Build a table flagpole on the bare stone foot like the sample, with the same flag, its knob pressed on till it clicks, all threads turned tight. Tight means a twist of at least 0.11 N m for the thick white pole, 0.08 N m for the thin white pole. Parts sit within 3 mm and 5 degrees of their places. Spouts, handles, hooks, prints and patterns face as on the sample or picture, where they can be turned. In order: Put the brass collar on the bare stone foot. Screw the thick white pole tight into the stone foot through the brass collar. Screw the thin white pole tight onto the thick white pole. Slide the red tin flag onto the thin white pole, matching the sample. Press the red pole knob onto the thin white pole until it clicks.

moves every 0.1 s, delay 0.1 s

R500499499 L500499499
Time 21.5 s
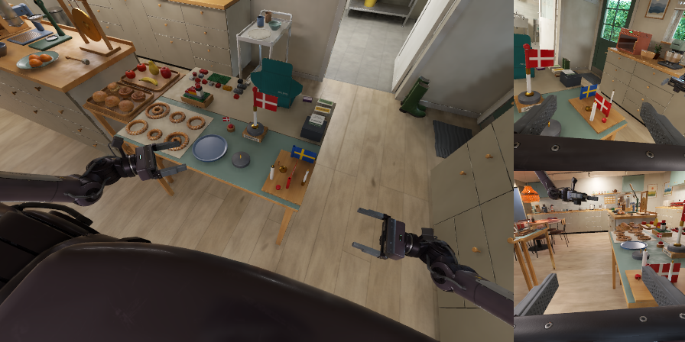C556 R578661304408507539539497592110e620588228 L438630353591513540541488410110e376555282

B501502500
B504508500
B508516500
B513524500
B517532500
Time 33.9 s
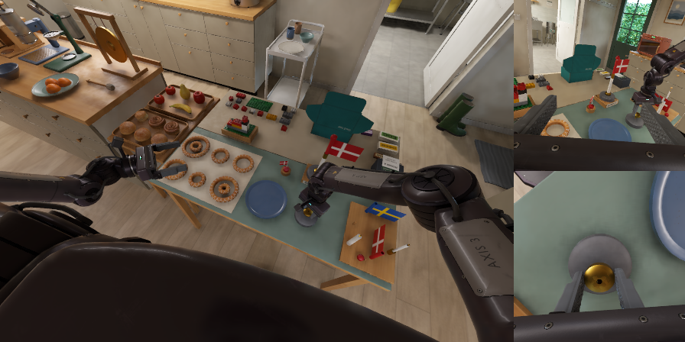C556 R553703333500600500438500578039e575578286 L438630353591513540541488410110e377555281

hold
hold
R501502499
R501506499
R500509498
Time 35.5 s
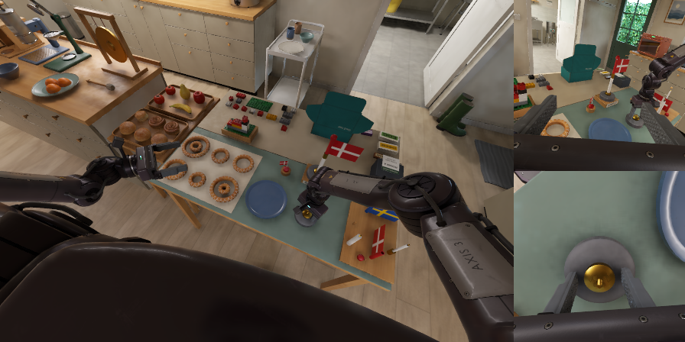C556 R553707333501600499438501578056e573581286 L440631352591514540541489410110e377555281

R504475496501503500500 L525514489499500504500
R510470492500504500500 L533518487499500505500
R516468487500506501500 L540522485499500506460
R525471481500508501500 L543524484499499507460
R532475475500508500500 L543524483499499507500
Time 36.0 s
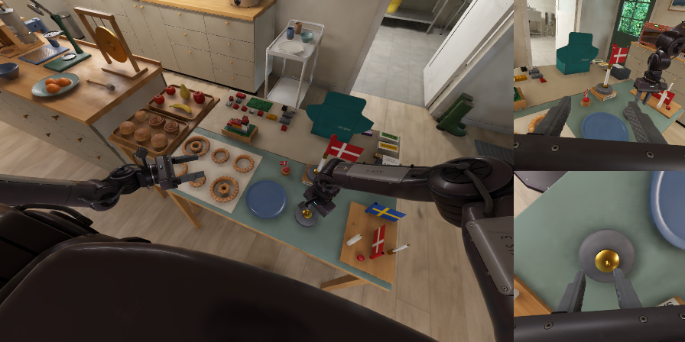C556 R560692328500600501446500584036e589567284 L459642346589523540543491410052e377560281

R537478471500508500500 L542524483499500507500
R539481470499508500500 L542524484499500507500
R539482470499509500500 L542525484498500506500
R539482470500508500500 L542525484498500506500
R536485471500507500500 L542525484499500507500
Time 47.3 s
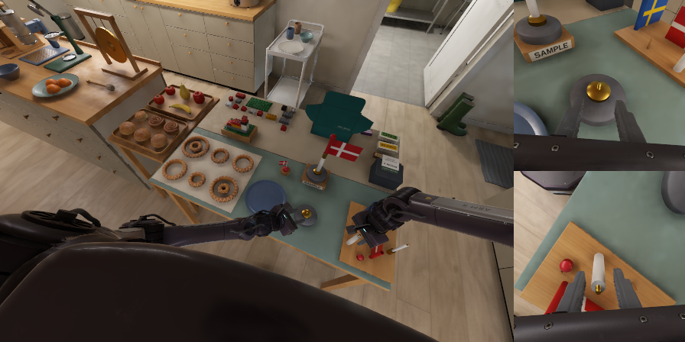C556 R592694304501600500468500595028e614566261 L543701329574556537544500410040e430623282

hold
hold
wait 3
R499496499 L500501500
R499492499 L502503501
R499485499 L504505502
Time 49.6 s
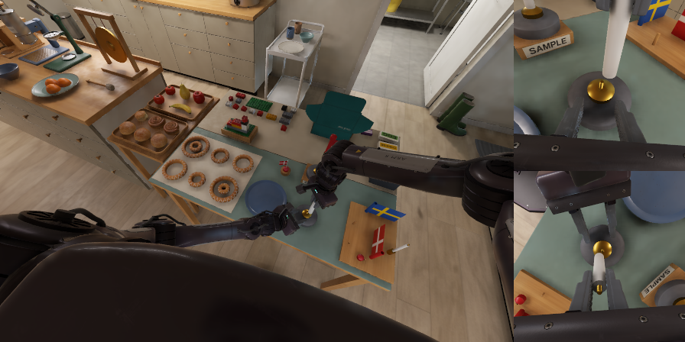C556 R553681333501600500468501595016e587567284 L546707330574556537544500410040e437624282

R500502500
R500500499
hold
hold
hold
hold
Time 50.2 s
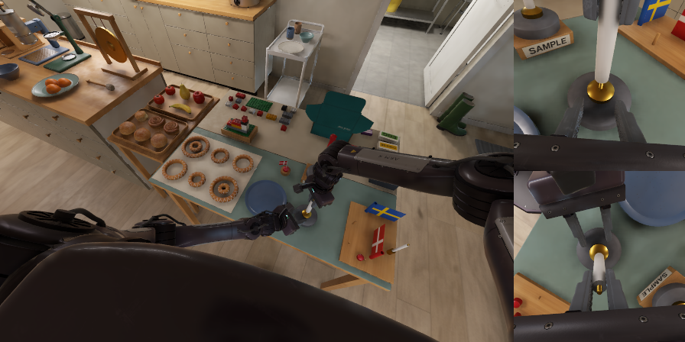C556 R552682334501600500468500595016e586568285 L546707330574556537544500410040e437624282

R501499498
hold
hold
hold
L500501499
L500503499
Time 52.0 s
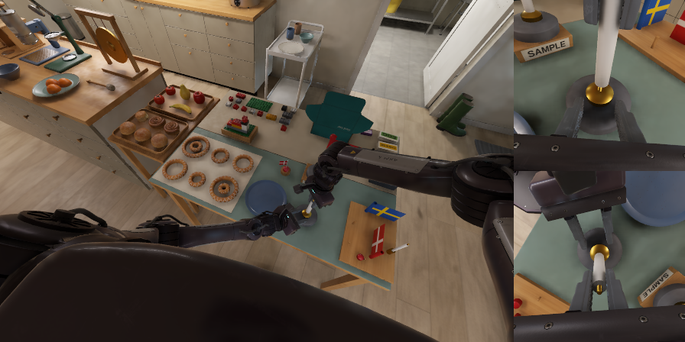C556 R553684334501600500468500595016e586569286 L548707332576553538544500410040e439624283

R500504499 L495514498
R501504499
R501504500 L494514497
R501503500
hold
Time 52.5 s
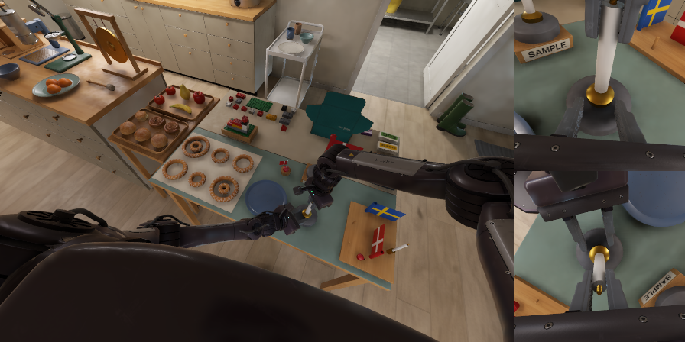C556 R553686334501600500468500595016e585570286 L548707332576553538544500410040e440624283

hold
R500501500500523500500
R500501500500547500500
R501501499500554501500
R501501499500555500500
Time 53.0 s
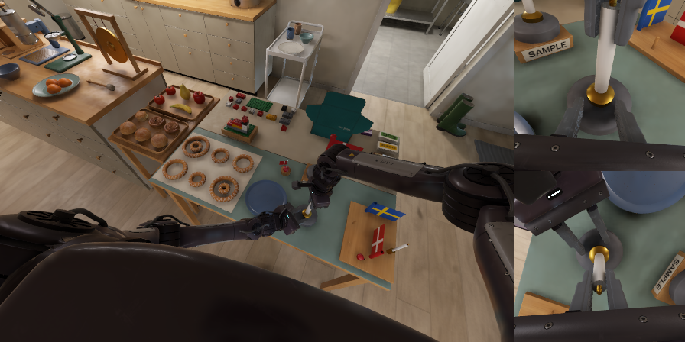C556 R553686334500600500522500598016e587575284 L548707332576553538544500410040e440624283

R500501499500555500500
R501501499501555500500
R500501499500555500500
R500501499500555500500
R500501499501555500500
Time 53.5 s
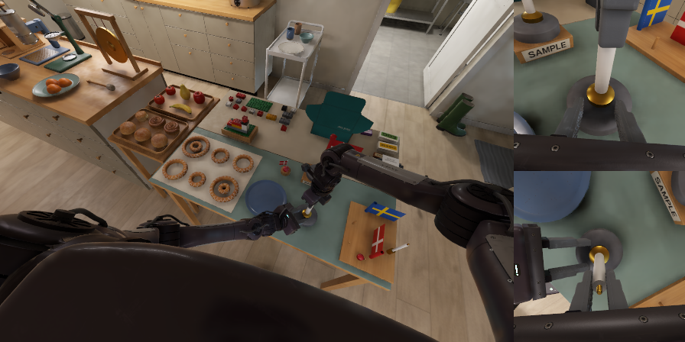C556 R553686334501600500592500540016e588583280 L548707332576553538544500410040e440624283

R500501499500555500500
R500501499500555500500
R500500499500555500500
R500500499500555500500
R500500499500555500500
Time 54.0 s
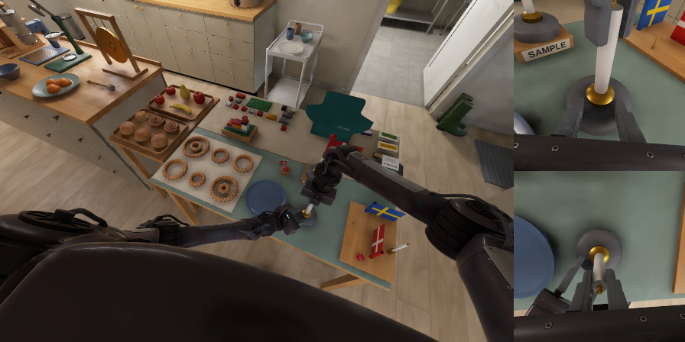C556 R553686334500600500573500432016e588590276 L548707332576553538544500410040e439624283

R500500499500555500500
R500500499500554500500
R500500500500554500500
R500500500500554500500
R500500499500554500500
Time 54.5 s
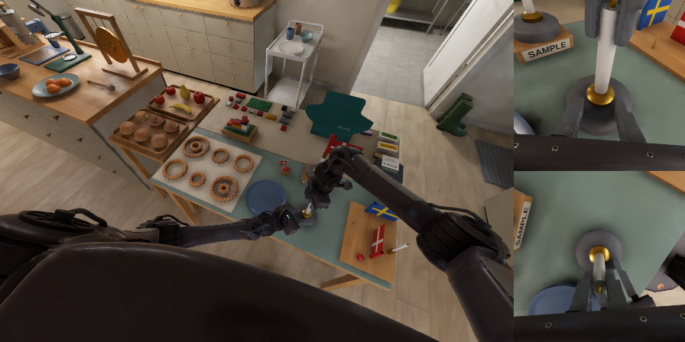C556 R553686334500600500478500402016e587597272 L548707332576553538544500410040e439624283

R500500500500554500500
R500500500500554500500e495507497
R500500500500555500500
R500500500500555500500
R500500500500554500500
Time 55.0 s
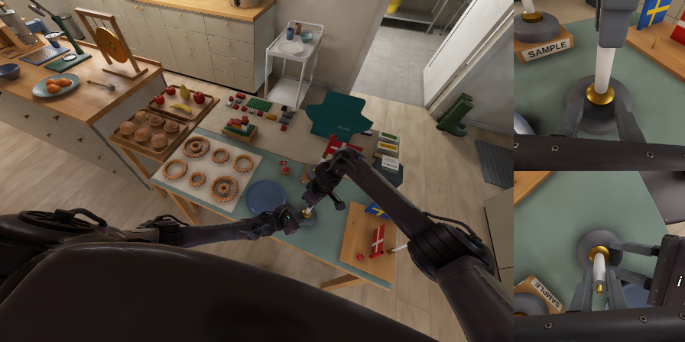C556 R553686334500600500408500460016e584602269 L548707332576553538544500410040e440624283

R500500500500554500500
R500500500500554500500
R500500500500554500500
R500500500500555500500
R501500500500555500500
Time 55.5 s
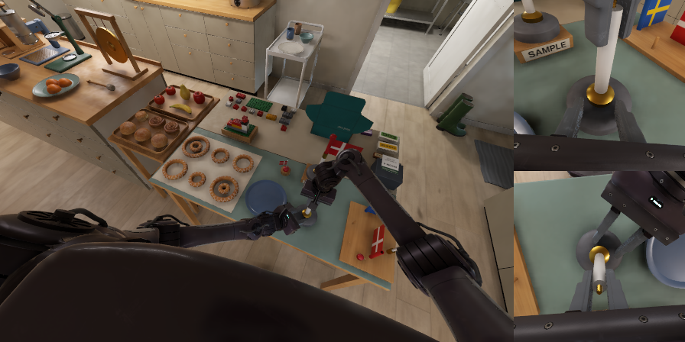C556 R553686334500600500419500559016e580608266 L548707332576553538544500410040e440624283

R500500500500554500500
R500500500501554500500e482516489
R500500500501550500500e473522484
R501500499500531500500
R501500499500511500500
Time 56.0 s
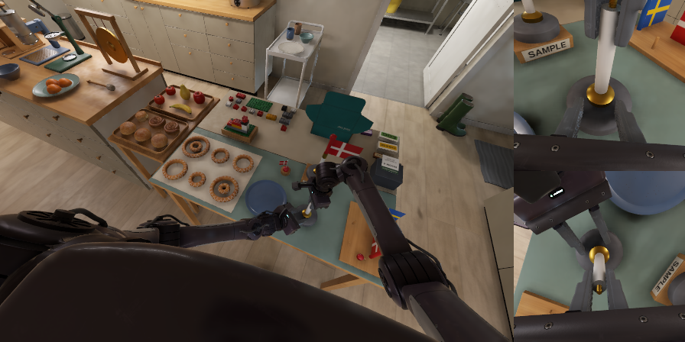C556 R553686334501600500503500600016e570616260 L548707332576553538544500410040e440624283

hold
hold
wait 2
R501500499500499500510
hold
R501500499500500500500
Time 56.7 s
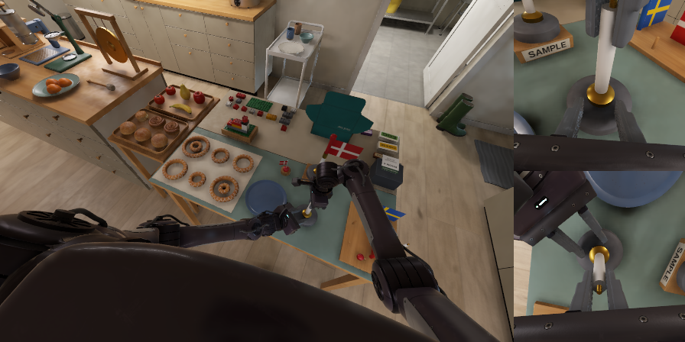C556 R553686334501600500507500600021e570616260 L548707332576553538544500410040e440624283

hold
R500499500500488500500e499500501
R499500501500465500500
R499500501500450500500
R501500500500446500500
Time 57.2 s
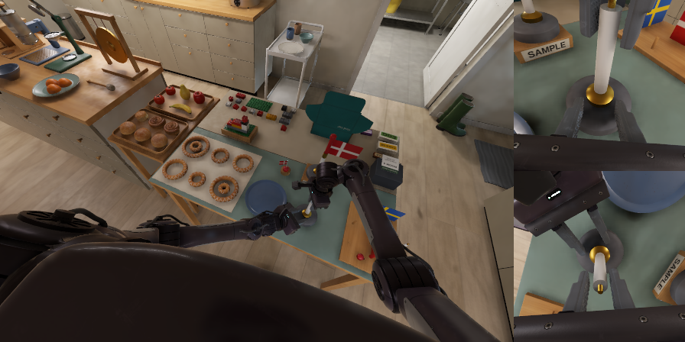C556 R553686335501600500473500596026e573614261 L548707332576553538544500410040e440624283

R500500499499446501500
R500499499499446500500
R501499500500446500500
R500500500500446500500
R500500500500446500500
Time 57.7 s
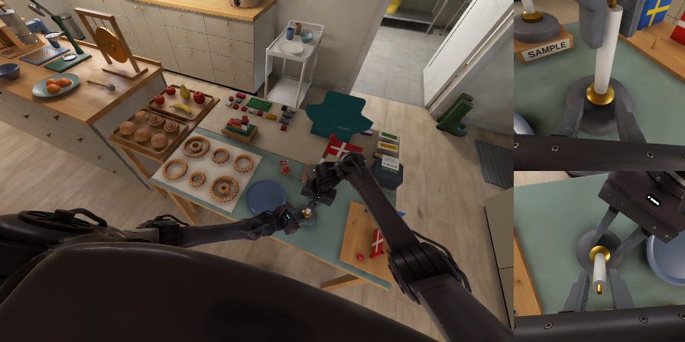C556 R553686334501600500403500525026e579608265 L548707332576553538544500410040e440624283

R500500500499446500500
R500499499499446500500
R500499500500446500500
R500500500500445500500
R500500499500445500500
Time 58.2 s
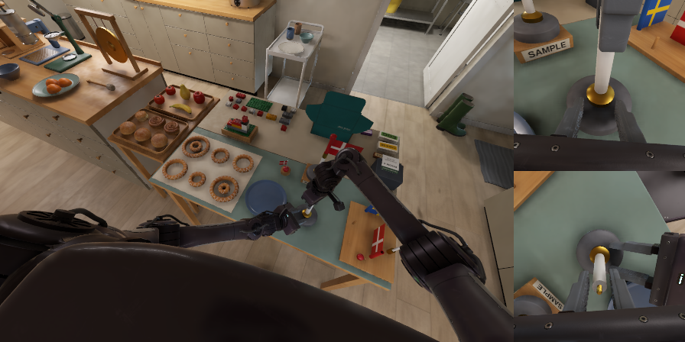C556 R553686334501600500438501422026e583603269 L548707332576553538544500410040e439624283

R501500499499446500500
R501500500499446500500
R500499500500446501500
R500499500500446501500
R500500500500446500500
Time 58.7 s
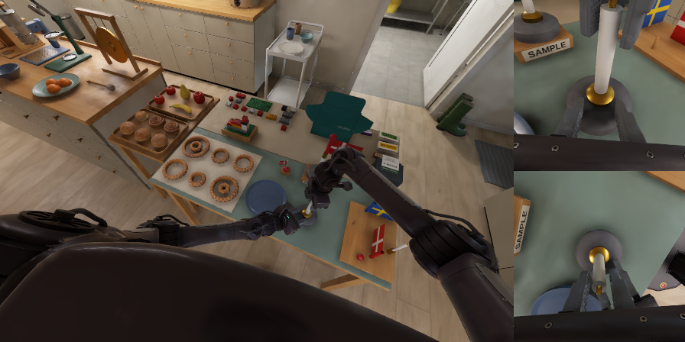C556 R553686334500600500536500407026e587597272 L548707332576553538544500410040e439624283

R500500500500446500500
R500500499500446500500
R500499500500445500500
R500500500500445500500
R500500500500446500500
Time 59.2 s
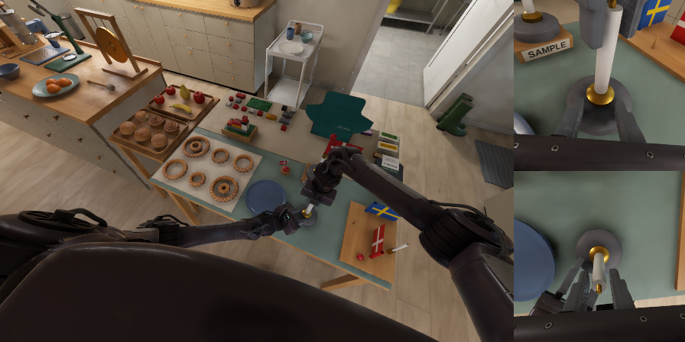C556 R553686334501600500599499484026e588591275 L548707332576553538544500410040e439624283

R500500500500446500500
R500499500500446500500
R500499500499446500500
R500500499499446500500
R500500500500445501500
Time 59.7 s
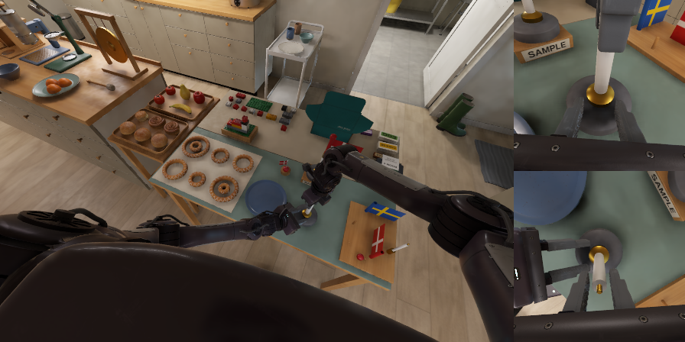C556 R553686334501600500564500577026e588584279 L548707332576553538544500410040e439624283

R500500499500445501500
R500500500500446500500
R500500500500446500500
R500499500500459500474
R501499499500481500500
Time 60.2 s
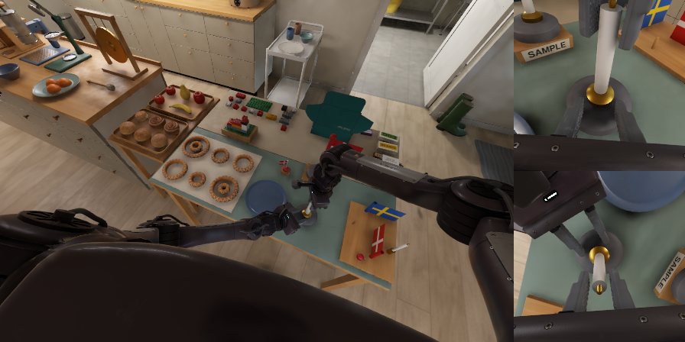C556 R553686334500600500473500596026e588577282 L548707332576553538544500410040e439624283

hold
hold
R500500500500512500500
R500501500500534500500
R500501499500550500500
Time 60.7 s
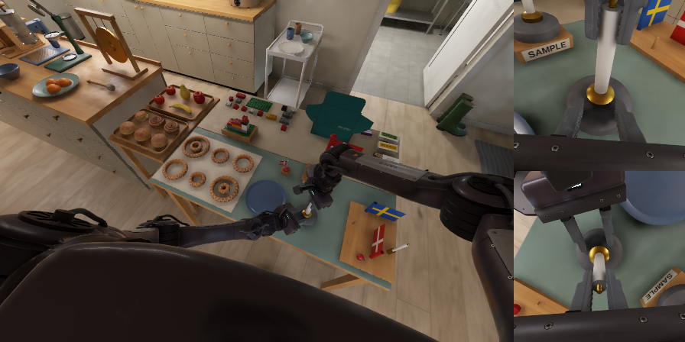C556 R553686334500600500492500600016e588578282 L548707332576553538544500410040e439624283

R500501499500555500500
R500501500500555500500
R500501499500554500500
R500501499500554500500
R500501500500555500500
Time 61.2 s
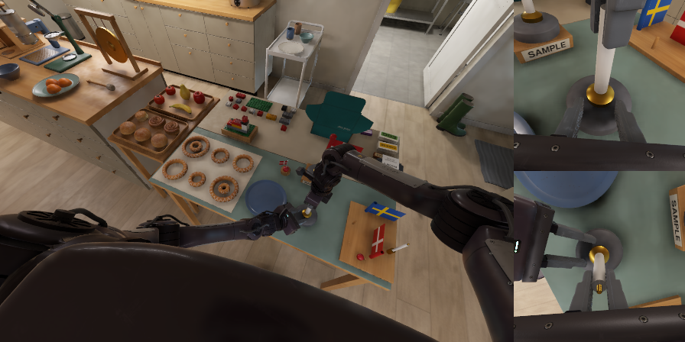C556 R553686334500600500575500566016e589586278 L548707332576553538544500410040e439624283

R500501499500555500500
R500501499501555500500
R500501500500554500500
R500501500500554500500
R500501499500554500500
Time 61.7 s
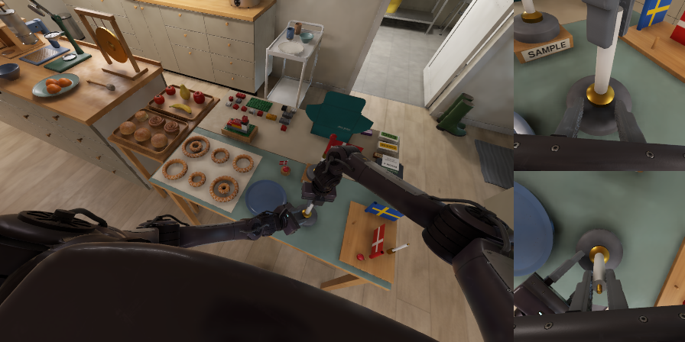C556 R553686334500600500591500458016e588592275 L548707332576553538544500410040e439624283

R500501499500555500500
R500501499500555500500
R500501500500554500500
R500501500500554500500
R500501499500555500500
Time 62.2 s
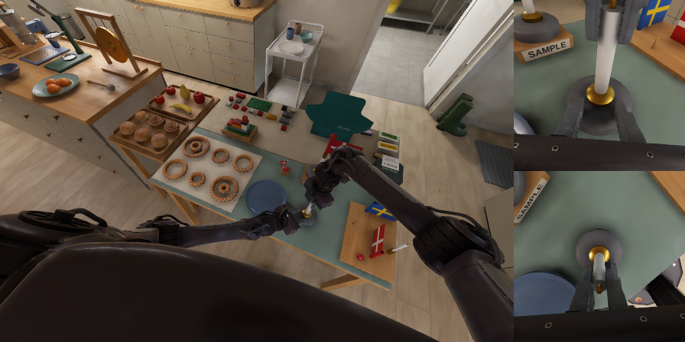C556 R553686334500600500509500400016e586599271 L548707332576553538544500410040e439624283

R500501499500555500500
R500501500500554500500
R500501500500554500500
R500501499500554500500
R500501499500555500500
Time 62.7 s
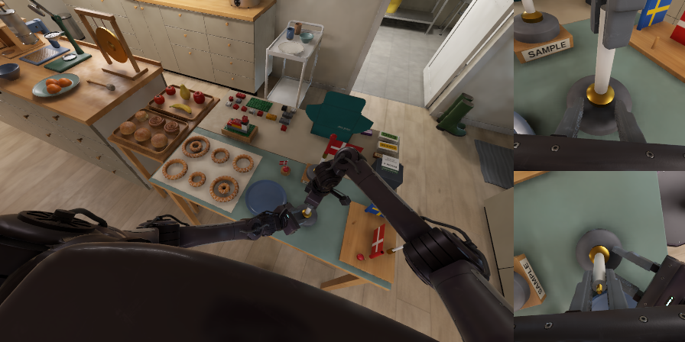C556 R553686334500600500418500442016e583604268 L548707332576553538544500410040e439624283

R500501500500554500500
R500501500500554500500
R500501500500555500500
R500501500500555500500
R500501500500554500500
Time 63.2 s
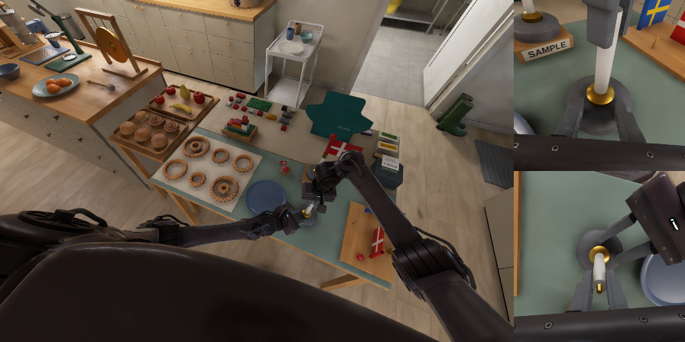C556 R553686334500600500405500532016e578610264 L548707332576553538544500410040e439624283

R500501500500554500500
R500501500501554500500e483513490
R500501501501554500500e472520482
R500501501501555500500e465524476
R500501500500543500500e473517479
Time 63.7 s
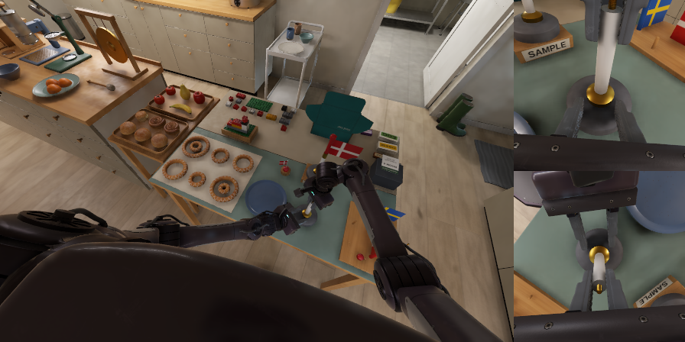C556 R553686335501600500489500599016e565619256 L548707332576553538544500410040e440624283

R500501499500520501500
hold
hold
hold
R500501499500500500510
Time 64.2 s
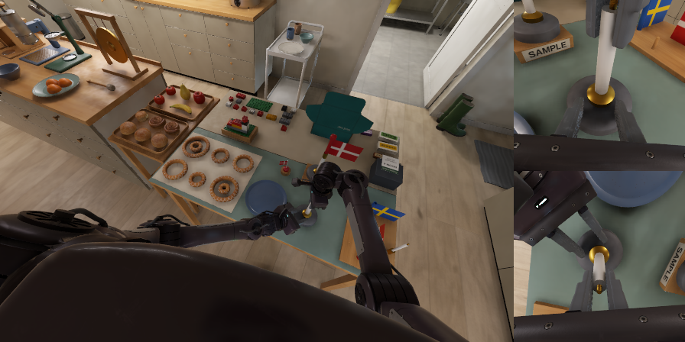C556 R553686334501600500508500600016e562621253 L548707332576553538544500410040e440624283

hold
hold
hold
hold
hold
R501499501500487500500
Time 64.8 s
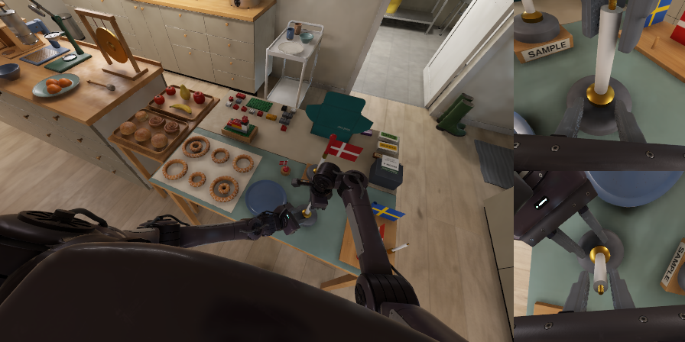C556 R553686334501600500508500600026e562621253 L548707332576553538544500410040e440624283

R500500501500466500500
R500500500499451500500
R501499500499447501500
R501499500500447501500
R500500500500447500500
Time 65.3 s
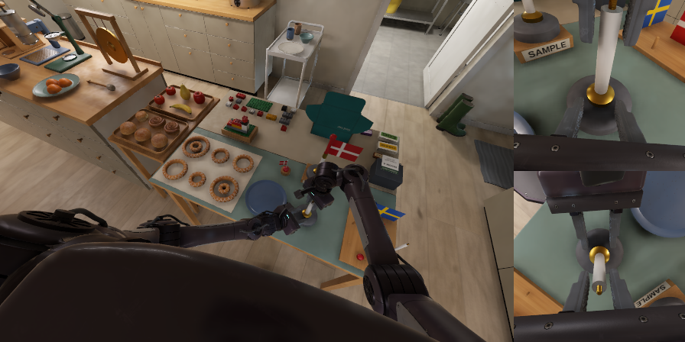C556 R553686334500600500437500578026e569617259 L548707332576553538544500410040e440624283

R500500499500447500500
R500500499499447500500
R500500500499447500500
R501500500500447500500
R500500500500447501500
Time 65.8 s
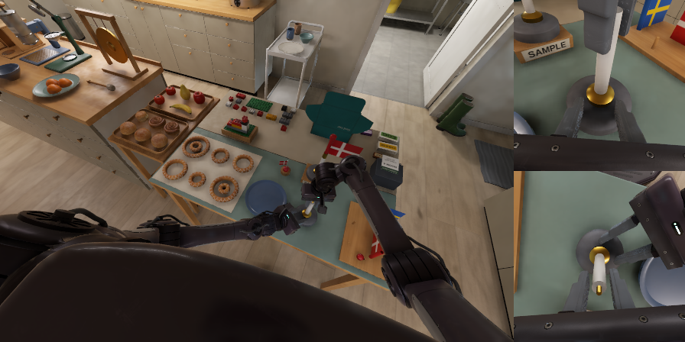C556 R553687334501600500403501476026e577611263 L548707332576553538544500410040e440624283

R500499500499447500500
R501499500500447500500
R500500500500447500500
R500500500500447500500
R500499500500447500500
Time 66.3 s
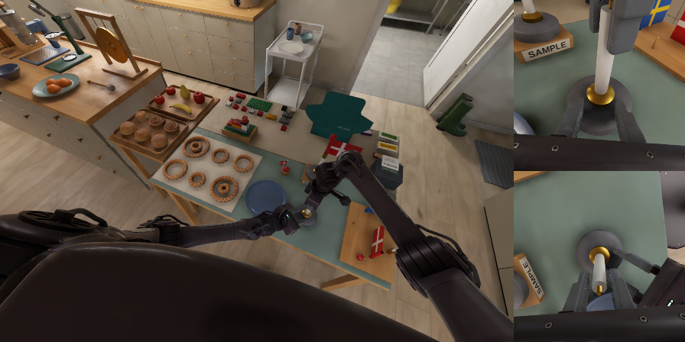C556 R553686334501600500460500408026e582605267 L548707332576553538544500410040e440624283

R500499500500447500500
R500500500499446500500
R500500499499446500500
R500500500500447501500
R500500500500447501500
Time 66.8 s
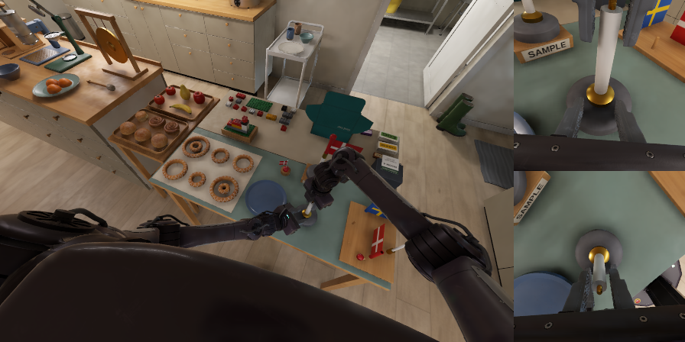C556 R553687334500600500566500425026e585599271 L548707332576553538544500410040e440624283

R500500499500447500500
R500499500500447500500
R500499500500446500500
R500500500500446500500
R501500500500447500500
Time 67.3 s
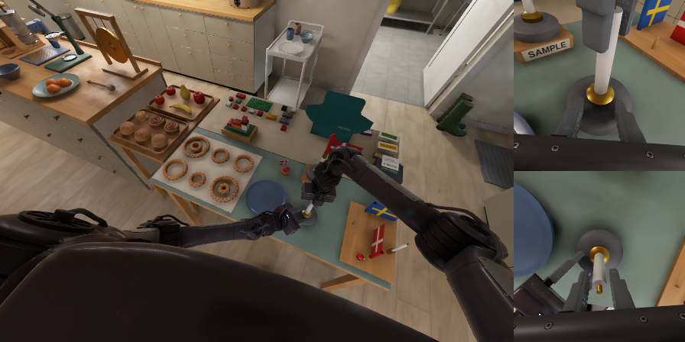C556 R553686334501600500600499508026e587593274 L548707332576553538544500410040e440624283

R501499500500447500500
R500500499500447500500
R500500499499447500500
R500500500499447500500
R500500500500459501474
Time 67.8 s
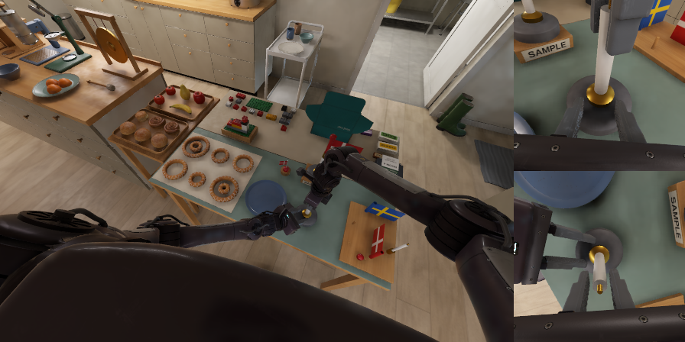C556 R553686334501600500546500589026e588586278 L548707332576553538544500410040e440624283

R500500500500481501500
Re499503499
R500499500500500500500
R500500499500512500500
R500500499500534500500
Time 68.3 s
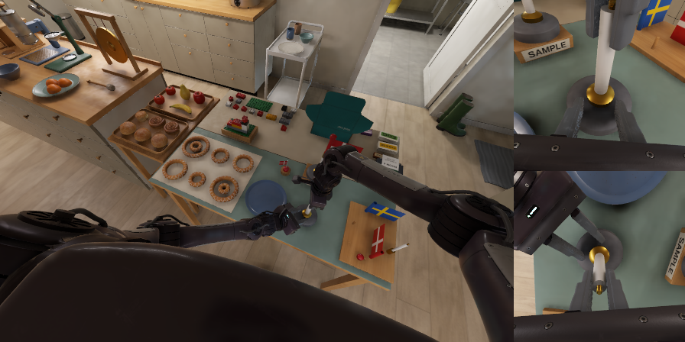C556 R553686334500600500522500597016e588587278 L548707332576553538544500410040e440624283

R500500500500550500500
R500500500500554500500
R500500499500554500500
R500500499500554500500
R500500500500555500500
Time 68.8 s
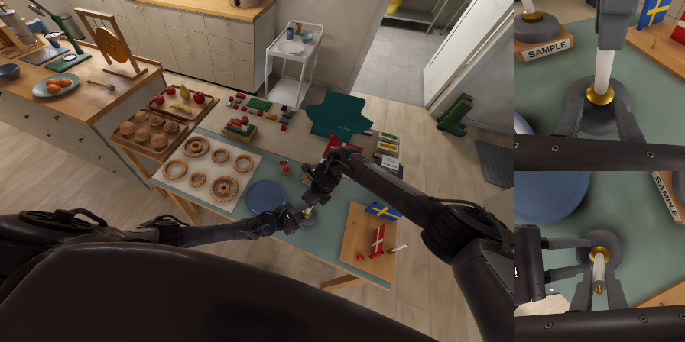C556 R553686334500600500592500539016e588593274 L548707332576553538544500410040e439624283

R500500500500555500500
R500500500500554500500
R500500500500554500500
R500500499500554500500
R500500499500554500500
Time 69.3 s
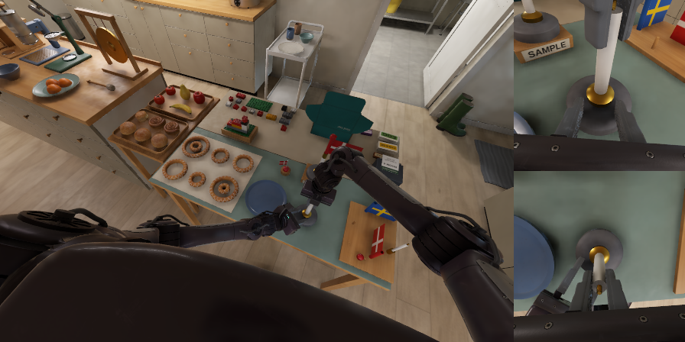C556 R553686334500600500573500432016e586599271 L548707332576553538544500410040e440624283

R500500500500554500500
R500500500500555500500
R500500499500555500500
R500500499500554500500
R500500500500554500500
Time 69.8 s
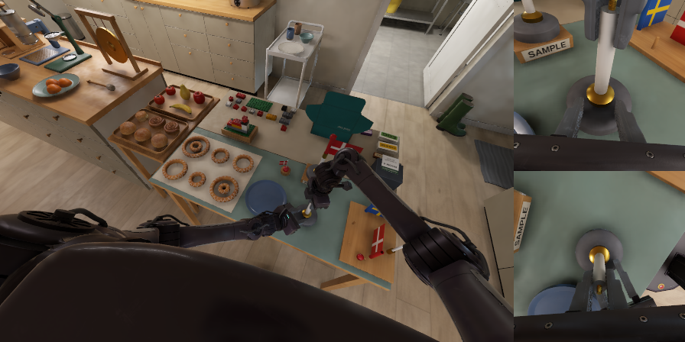C556 R553686334500600500478500402016e582604267 L548707332576553538544500410040e440624283

R500500499500554500500
R500500499500554500500
R500500499500554500500
R500500499500555500500
R500500500500555500500e486512493
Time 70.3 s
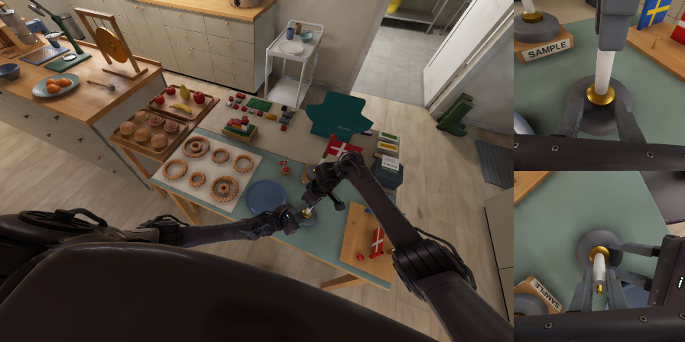C556 R553687334500600500405500470016e578610264 L548707332576553538544500410040e440624282

R500500499500554500500
R500500499500554500500
R500500500500554500500
R500500500500554500500e479514487
R500500500500554500500
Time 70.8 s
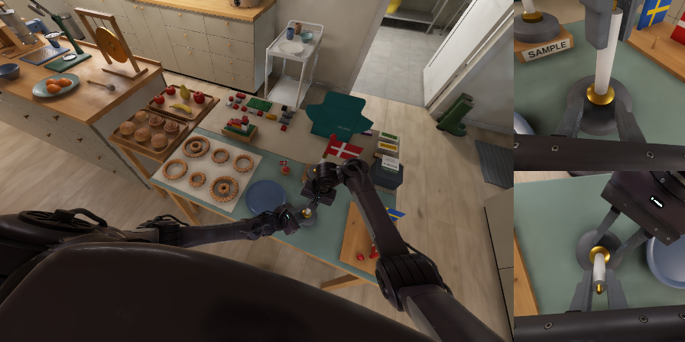C556 R553687334500600500419500559016e568617258 L548707332576553538544500410040e440624283

R500500500500554500500
R500500499500554500500
R500500499500554500500
R500500500500554500500
R500501500500555501500
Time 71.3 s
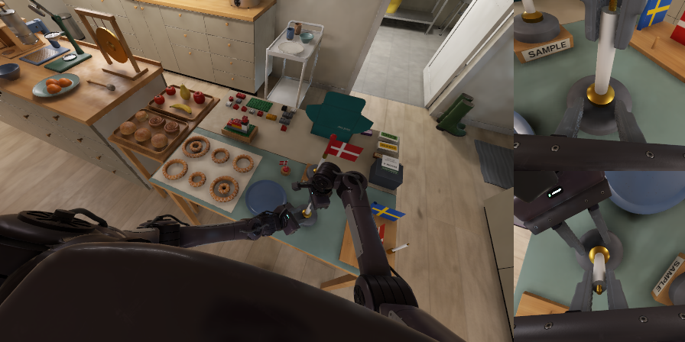C556 R553687334501600500521500598016e559623250 L548707332576553538544500410040e440624283

R500500499500542501500e488506487
R500500499500519500500
hold
R500500499500500500500
hold
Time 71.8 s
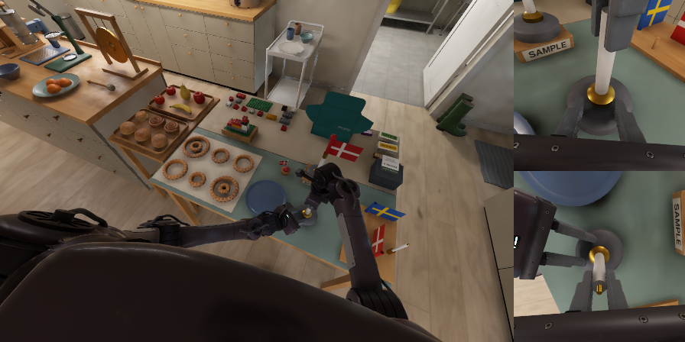C556 R553687334501600500557500582016e556625246 L548707332576553538544500410040e440624283

R500500499500499500510
hold
hold
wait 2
R500500501
R500500502500487500500
